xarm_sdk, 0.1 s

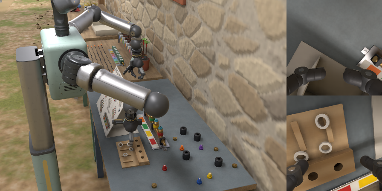R 334 -94 63, 7 28 -96, 24 93 29, 75, tips 0 -47 145, 23 100 131, 0 45 146, -23 101 131. L 520 339 200, 0 0 -100, 42 -91 0, 21, tips 0 21 129, 23 -102 130, 0 -18 131, -23 -102 130. Base. Camera -68 -1409 1006, 30 84 -45, 94 -34 0
right.set_servo_cartesian([333.8, -94.0, 63.2, 163.0, -0.2, 165.7])
right.set_gripper_position(503)
right.move_thumb(0.0, -46.9, 144.9)
right.move_index(23.0, 100.3, 131.3)
right.move_middle(0.0, 45.4, 146.5)
right.move_ring(-23.0, 100.5, 131.1)
left.set_servo_cartesian([520.3, 338.7, 200.2, -180.0, -0.2, 24.6])
left.set_gripper_position(143)
left.move_thumb(0.0, 20.6, 129.3)
left.move_index(23.0, -102.1, 129.6)
left.move_middle(0.0, -18.3, 130.9)
left.move_ring(-23.0, -102.1, 129.6)
base.move(0.0, 0.0, 0.0)

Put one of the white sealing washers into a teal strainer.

right.set_servo_cartesian([333.8, -95.5, 52.8, 162.7, 0.1, 165.7])
right.move_thumb(0.0, -46.9, 145.2)
right.move_index(23.0, 103.2, 128.5)
right.move_middle(0.0, 45.6, 147.0)
right.move_ring(-23.0, 103.2, 128.5)
left.set_servo_cartesian([520.2, 338.7, 200.4, -180.0, -0.2, 24.6])
left.set_gripper_position(144)
left.move_thumb(0.0, 20.8, 129.4)
left.move_index(23.0, -101.7, 130.0)
left.move_middle(0.0, -18.4, 130.9)
left.move_ring(-23.0, -101.7, 130.0)
